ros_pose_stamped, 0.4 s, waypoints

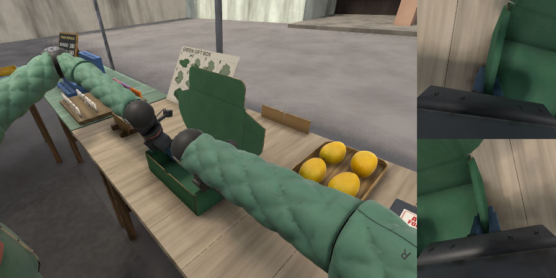R 624 -124 32, 43 0 -90, -1 -100 0, 10. L 620 136 20, 38 0 -92, 0 -100 0, 9. Base. Camera 298 -484 513, 53 66 -53, 76 -65 -5
right_pose: {position: {x: 0.6242, y: -0.1240, z: 0.0323}, orientation: {x: -0.976, y: 0.003, z: -0.218, w: 0.001}}
right_gripper: {position: 0.0095}
left_pose: {position: {x: 0.6199, y: 0.1364, z: 0.0199}, orientation: {x: 0.981, y: -0.002, z: 0.196, w: 0.002}}
left_gripper: {position: 0.0093}
base: {forward: 0.0000, left: 0.0000, turn_left: 0.000}

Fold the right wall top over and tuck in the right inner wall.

right_pose: {position: {x: 0.6244, y: -0.1248, z: 0.0053}, orientation: {x: -0.976, y: 0.003, z: -0.217, w: 0.001}}
right_gripper: {position: 0.0077}
left_pose: {position: {x: 0.6214, y: 0.1376, z: 0.0070}, orientation: {x: 0.976, y: -0.002, z: 0.216, w: 0.002}}
left_gripper: {position: 0.0000}
